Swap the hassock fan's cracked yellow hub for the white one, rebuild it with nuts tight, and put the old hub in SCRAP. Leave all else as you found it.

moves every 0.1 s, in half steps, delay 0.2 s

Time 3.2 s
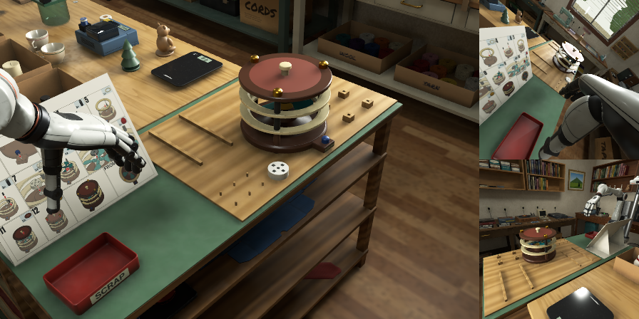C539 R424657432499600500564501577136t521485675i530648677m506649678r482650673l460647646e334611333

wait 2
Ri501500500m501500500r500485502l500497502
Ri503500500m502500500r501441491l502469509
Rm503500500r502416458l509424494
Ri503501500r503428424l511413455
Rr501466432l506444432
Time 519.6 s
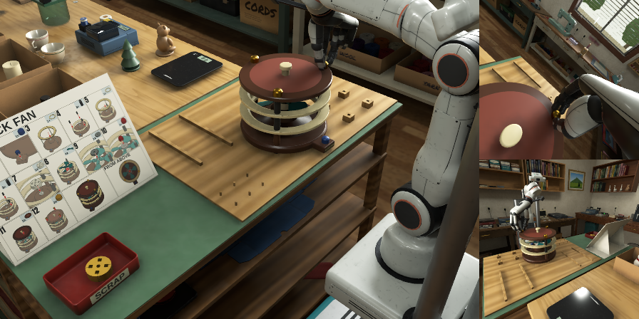C539 R554668569500600501554500584015t516549675i534584678m509587678r486561579l469559572e601610453

Rt507512497i499493498m499492497
R502498499t501501500i500499500m500499500
Rt500499500i500501500m500501500
Rt500499500i499502500m500502500
Rt500498500i499502500m500502500
Rt500498500i500502500m500503500
Rt502492501i500508500m500506500r500499502l500499502
Rt504492501i500509500r500497509l501497508
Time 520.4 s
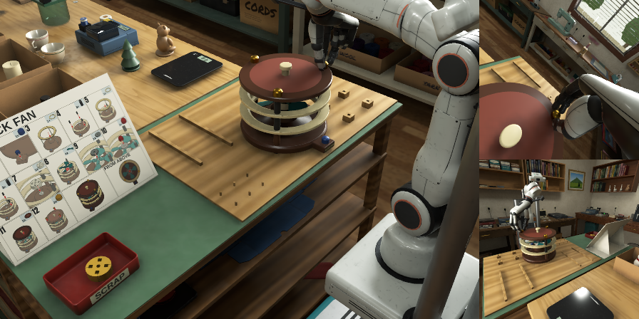C539 R554668569500600501554500584020t516547675i534587678m509590678r486561579l469559572e601610453

Ri500506500r500498506l501498505
Rt503497500r500496506l502496505
Rr500497505l501499506
Rt501499500
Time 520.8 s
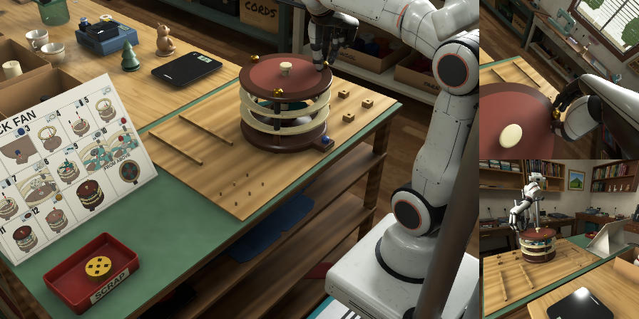C539 R554668569500600501554500584035t520539676i534596678m509595678r486559586l469557578e601610453

Rr500500503
Rr500501502l500500502
R500498500r500501502
Rr500501502
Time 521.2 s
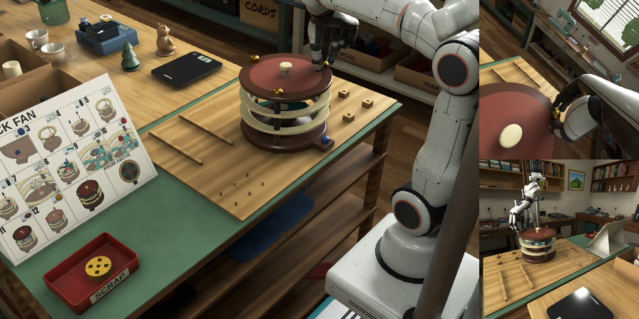C539 R554668569500600501554500584036t521538676i534595678m509595678r486556592l470555584e601610453

R500488500
R501468498
R498452491500498500500
R491446481500496500500
R484446468500492500500
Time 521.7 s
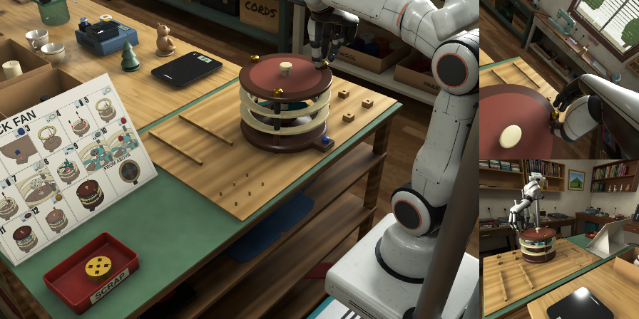C539 R554664569500600501554499584036t521538676i534595678m509595678r486557593l470555585e601610453

R477448456500490500500
R475450449500488500500
R473452449498488499500
R476454453498488501500
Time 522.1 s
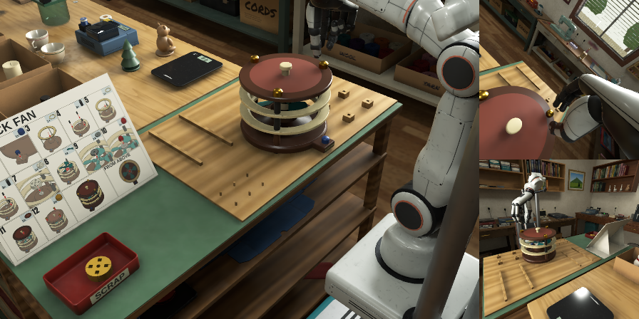C539 R550652561500600502549499587036t521538676i534595678m509595678r486557593l470555585e604610450

R480464461498490501500
R487474471498494501500
R492484483498496499500
R496492493
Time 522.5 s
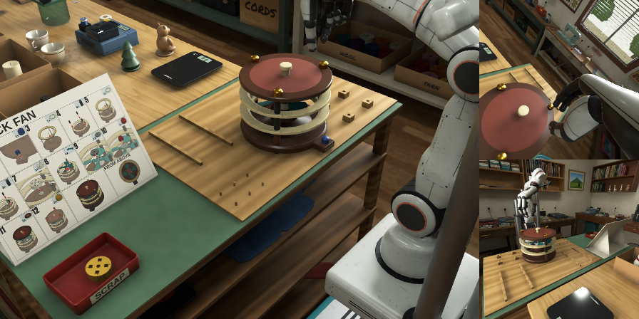C539 R544643551500600501542499591036t521538676i534595678m509595678r486557593l470555585e606610449

hold
hold
hold
hold
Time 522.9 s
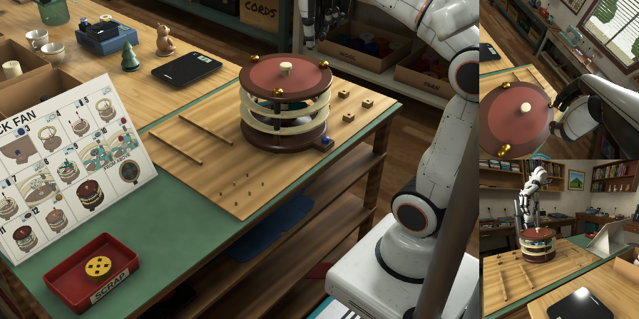C539 R544641550500600501541499591036t521538676i534595678m509595678r486557593l470555585e606610449

hold
hold
hold
hold
